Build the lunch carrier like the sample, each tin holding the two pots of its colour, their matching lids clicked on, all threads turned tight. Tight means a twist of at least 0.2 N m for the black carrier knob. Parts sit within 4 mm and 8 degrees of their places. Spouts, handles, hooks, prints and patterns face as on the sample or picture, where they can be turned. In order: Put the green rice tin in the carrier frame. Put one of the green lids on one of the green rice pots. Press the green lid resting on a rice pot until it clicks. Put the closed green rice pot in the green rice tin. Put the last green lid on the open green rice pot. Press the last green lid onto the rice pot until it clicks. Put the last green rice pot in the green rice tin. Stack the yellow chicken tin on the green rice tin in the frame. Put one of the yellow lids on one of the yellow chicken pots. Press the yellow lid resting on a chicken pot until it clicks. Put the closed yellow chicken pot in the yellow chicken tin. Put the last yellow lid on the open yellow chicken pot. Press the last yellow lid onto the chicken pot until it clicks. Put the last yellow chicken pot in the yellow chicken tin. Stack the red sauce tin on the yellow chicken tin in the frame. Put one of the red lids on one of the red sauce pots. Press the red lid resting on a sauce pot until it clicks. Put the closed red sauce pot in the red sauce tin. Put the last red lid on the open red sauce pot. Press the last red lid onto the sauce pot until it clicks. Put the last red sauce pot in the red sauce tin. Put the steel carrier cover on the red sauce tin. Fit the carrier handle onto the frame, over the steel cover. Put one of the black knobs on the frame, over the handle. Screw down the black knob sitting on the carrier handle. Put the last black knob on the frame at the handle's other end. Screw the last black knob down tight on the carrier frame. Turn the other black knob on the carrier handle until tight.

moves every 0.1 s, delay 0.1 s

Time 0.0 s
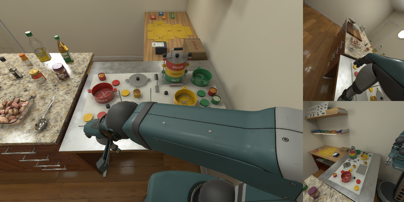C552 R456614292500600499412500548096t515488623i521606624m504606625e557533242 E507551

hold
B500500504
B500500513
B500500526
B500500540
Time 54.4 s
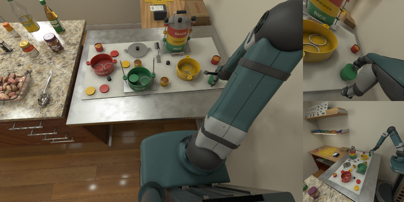C563 R592673370500600500548500588066t516506624i524587625m506587625e561543305 E496562

R500509499
R500511499
R500513499
R500515499
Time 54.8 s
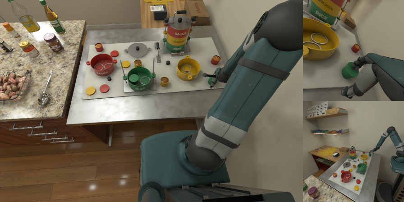C563 R591674369501600502548498588066t516506624i524587625m506587624e562544307 E496562

hold
Rm500501502
R500510499
R500506499i500501501
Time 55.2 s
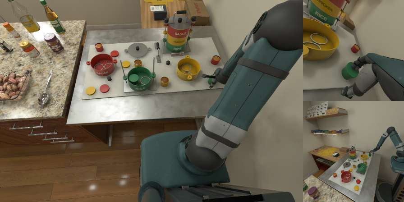C563 R591675370502600504548495588065t516506624i524587625m506586624e562544308 E496562

R500503499
R500500499m500502502
R500498500
R501495501t500499500i500502500m500502502
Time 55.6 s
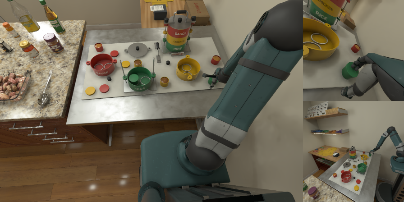C563 R591674369501600502548498588067t516506624i524588626m506588625e561543306 E496562

R505493508i500501500m500502501
R509493516m500500499
R511496521
R511499521
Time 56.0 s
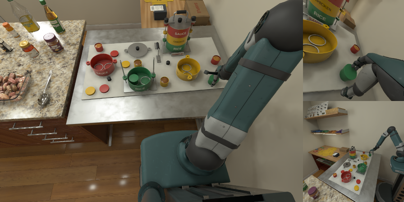C563 R593671372500600500548500588069t516505624i524589626m506590627e561543306 E496562

R507499514
hold
R500500500
hold
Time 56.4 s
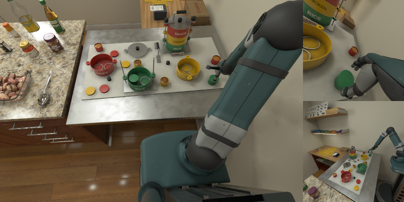C563 R596671377500600500548500588068t516505624i524589626m506589626e562545308 E496562

hold
hold
R499507499
R499513499
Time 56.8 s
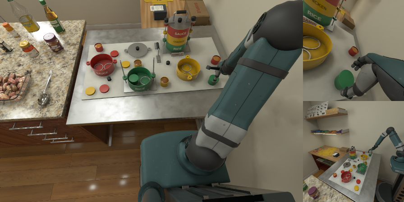C563 R596671377500600500548500588068t516505624i524589626m506589626e562545308 E496562

R499515499
R500512500t500505500i500497500m500495500
R500507500
R500503500i500497500m500495500
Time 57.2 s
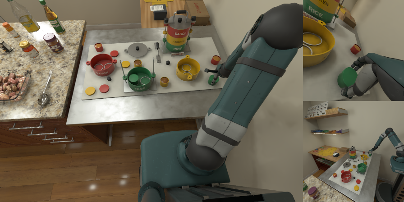C563 R596677377500600500548500588064t516507624i524587626m506586626e564548311 E496562

Rt499504500i500497500m500495500
Rt499504500i500497500m500495500
Rt500504500i500497500m500499500
Rt500499500i500496500
Ri500496500
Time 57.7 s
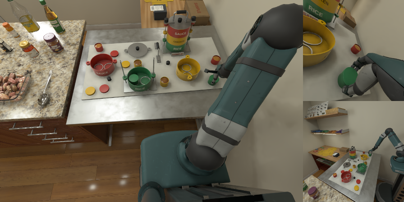C563 R595677377500600500548500588056t515511625i524583626m506582626e564548311 E496562

Rt500499500i500501500
Rt500506500i500500499m500497499
Rt501511499i500498499m500495498
Rt501513499i499495500m500494499
Ri499495500m500494499
R500498500t500512499i499493500m500492499
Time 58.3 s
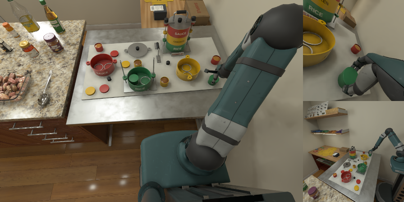C563 R595677377500600500548500588054t515513624i524582625m506582625e564548311 E496562

R500492500
R500485500
R500482500
R500483500
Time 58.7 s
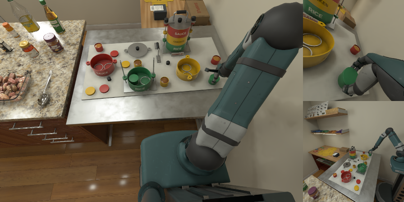C563 R595674377500600500548500588053t515512624i524581626m506581625e563546309 E496562

R500489500
hold
hold
hold
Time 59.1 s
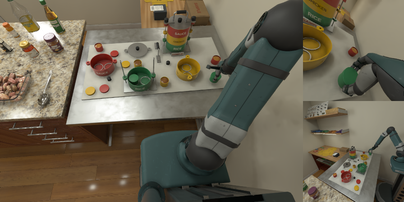C563 R595670377500600500548500588053t515512624i524581626m506581625e561544307 E496562

hold
R492494497499498500500
R481487494499495499500
R467483489498492499500
R456484485497489499500
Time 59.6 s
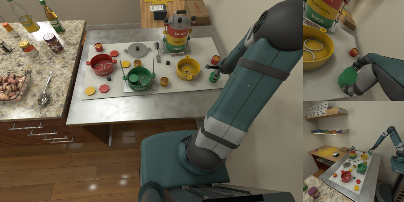C563 R592667376500600499545501589053t515512624i524581626m506581625e559542304 E496562

R450486483496488499500
R448487482497487499500
R446488482498486499500
R445489483498486500500
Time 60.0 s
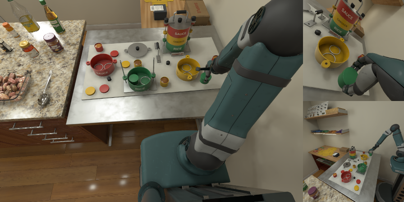C563 R574661369503600495530504595053t515512624i524581626m506581625e550535296 E496562

R445490484498486500500
R444491484498485500500
R443492484499484500500
R442492485500484500500
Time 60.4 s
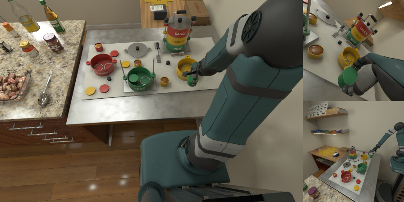C563 R552657362505600494510506599053t515512624i524581626m506581625e542531287 E496562

R442493487500484500500
R441494489500484501500
R440495492501484501500
R440496495501484501500
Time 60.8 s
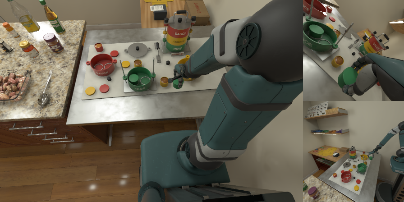C563 R530654357507600495487505599053t515512624i524581626m506581625e536529280 E496562

R440496500501484501500
R440497505502486502500
R442499514502488503500
R446501522502491503500t499512498i500495499
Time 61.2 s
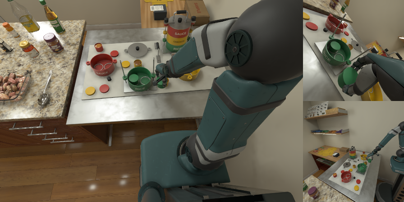C563 R508653357507600499466503594053t515512624i524581626m506581625e532529281 E496562

R454503533502494503500
R464505539502497503500
R477507536502500502500
R487508528
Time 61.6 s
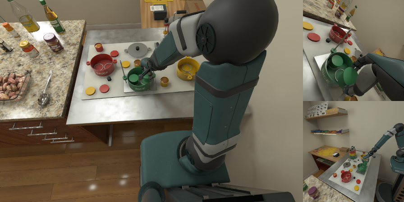C563 R490654370504600502457500590053t514512624i524580625m506581625e525533292 E496562

R495506516
R498502507
hold
hold
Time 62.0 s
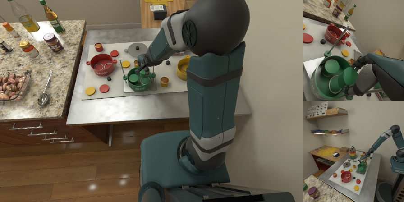C563 R487656377503600503458499591053t514512624i524580625m506581625e522537298 E496562

Rt501512499
hold
hold
R501512500
R501526500
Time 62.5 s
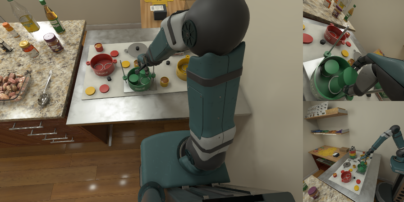C563 R487656378503600503458498591053t514512624i524580625m506581625e522537299 E496562

R500535500
R500535500
R500528500
R501519500
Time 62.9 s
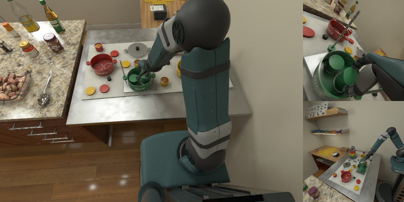C563 R487668378503600503458498591053t514512624i524580625m506581625e519542307 E496562

R500509500t502513499
hold
hold
hold
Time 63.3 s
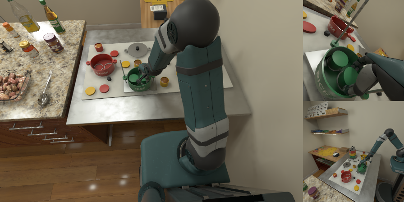C563 R487673378503600503458498591053t515512624i524580625m506581625e517545311 E496562

R500500500t501509499i500496500m500495499
R500499500t500503500i500499500m500498500
Rt500499500i500501500m500501500
R500497500t500497500i500503500m500503500
R501486500t500495500i500505500m500505500
R501471500t501503500i499499500m500499499
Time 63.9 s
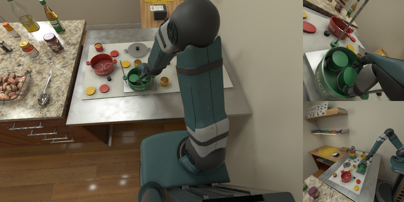C563 R487673378503600503458498591057t515511624i524582625m506583625e517545310 E496562

R501457500499502501500t501509500i499495500m500495499
R503449500498503501500t501514499i499492500m500492499
R507446501497505502500t500509500i500491500m500491500
R513449503495509503500t500510500i500488500m500489501
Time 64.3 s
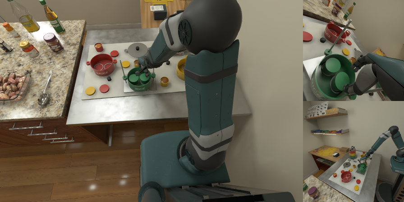C563 R487657378502600502460499592047t516517624i523579625m506580624e522537299 E496562

R524462505493514504500t500508501i501489500m500489501
R536478508491519505500t500499500i501500500m500501500
R545497510490524506500t500504499i500498499m500498499
R551511512489527507500t499500500i500499500m500499500
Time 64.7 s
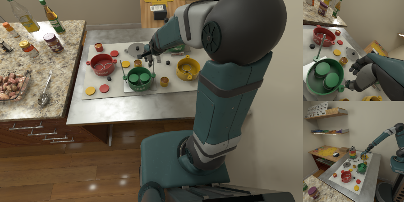C563 R496642379496600493478506597027t516526624i524568625m506569625e528532290 E496562

R554521513489528506500t500505500i499496500m500495500
R554524514490528506500t500508499i499495500m500494499
R555523514491528506500t500502500i500497500m500496500
R556521514491529506500t500501500i500499500m500499500
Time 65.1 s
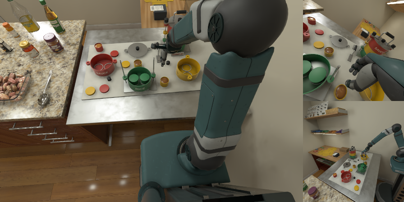C563 R515648383482597483515520597021t515530624i523566625m506566625e533534297 E496562

R557519514491529506500t500496501i501501501m500501501
R557516515492529506500t500502500i500499500m500499500
R557513516492529506500t500499500i500501500m500500501
R558510516492529506500i500499500
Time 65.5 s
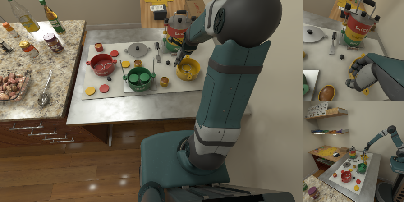C563 R537655389465592482549535580020t515530624i524565626m506565625e540540306 E496562

R558507516491528506500
R557505516491528506500
R555506516492528505500m500500499
R552509515492527505500
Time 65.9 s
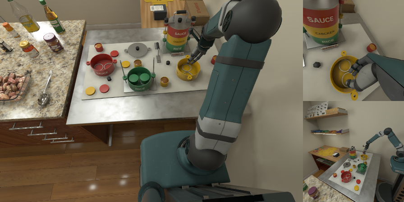C563 R559658395451586487573548549020t515529624i524564626m506565626e549547315 E496562

R539513512493521504500
R525516508495515503500
R511512503
R504505501499503500500
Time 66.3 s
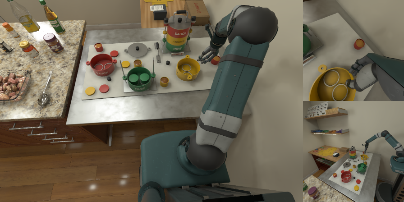C563 R575663401443582496580557519020t515529624i524564626m506565625e558556322 E496562

hold
R500500500500500500500
hold
hold
R500509500
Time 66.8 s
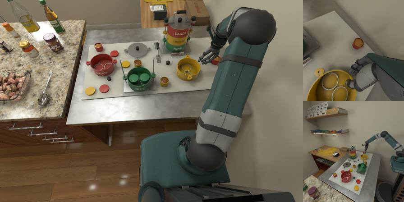C563 R576664401443582496580557517020t515529624i524564626m506565625e559558323 E496562

R500519500
R500525500
R500524500
R500519500
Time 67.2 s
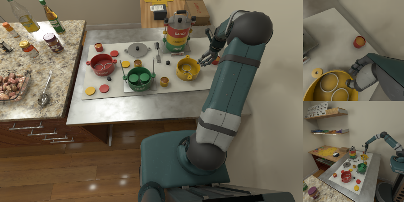C563 R576670401443582496580557517020t515529624i524564626m506565625e559560325 E496562

R500513500t500504500i500495500m500496500
R500507500
R500503500i500494500m500496501
Rt500503500i500494499m500496500
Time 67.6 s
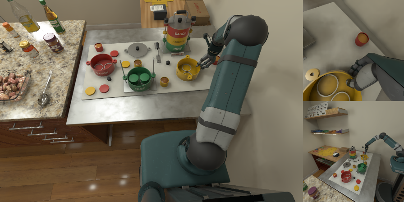C563 R576676401443582496580557517014t515532624i524560626m506562625e560563328 E496562

Rt500503501i500494500m500495500
Ri500499500m500494500
Rt500502500m500495500
Rt500500499m500495500
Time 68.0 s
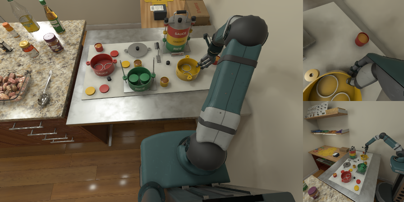C563 R576676401443582496580557517007t515534625i524556626m506556625e560564328 E496562

Rt501511496i499494498m500496497
Rt503529488i497485494m499488493
Rt505543477i495479490m498481488
R500498500t506543474i494478489m497477486
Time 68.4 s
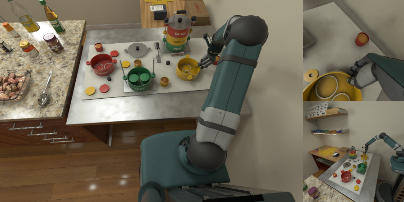C563 R576676401443582497580557517000t516540623i524553625m507554625e560564328 E496562

R500488500t506537477i494479489m497478486
R499476500t507537477
R499467500500499500500
R497463499500497500500
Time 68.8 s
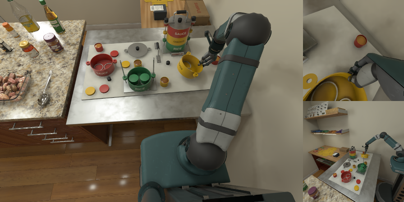C563 R576670401443582497580557517000t515541623i524551625m507553625e559561326 E496562

R490463501501493499500
R480464501501488499500
R471465501501484498500
R466464501502481498500
